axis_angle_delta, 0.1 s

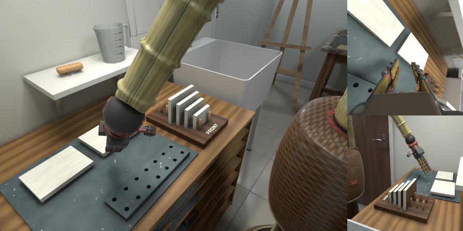R 559 411 861, 65 -14 -74, 59 -52 62, 38. Base. Camera 42 613 1310, 62 -55 -56, -67 -75 -1

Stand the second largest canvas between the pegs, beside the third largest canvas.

position: -0.3 3.7 -1.3; rotation: -0.36 -0.06 0.93 17.7
base: 0.0 0.0 0.0
